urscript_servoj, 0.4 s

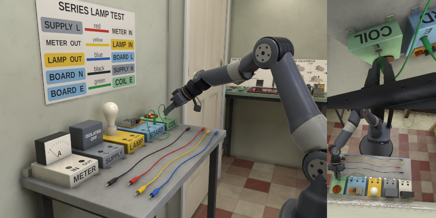R joints 29 40 65 37 37 -52, 689 -251 78, 74 1 -67, -1 100 0, 11. Torso joints 291. Base. Camera 156 805 356, 45 -86 -22, -89 -46 0
servoj([0.4997, 0.6976, 1.1357, 0.6476, 0.6465, -0.9045])
rq_move(230)
set_torso([0.291])
set_base([0.000, 0.000, 0.0000])

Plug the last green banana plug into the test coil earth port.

servoj([0.4993, 0.7089, 1.1497, 0.6680, 0.6267, -0.9303])
rq_move(255)
set_base([0.000, 0.000, -0.0001])
